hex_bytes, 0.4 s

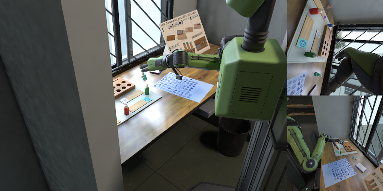R 41 643 1186, -6 58 81, -100 -1 -7, 96, tips 15 -12 123, 23 106 124, 6 106 125, -10 40 66. Base. Camera 1552, -1 57 82, 100 2 0

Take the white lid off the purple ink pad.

7867D09FF9C9944A87000800800800800800800800800800800800800800800800
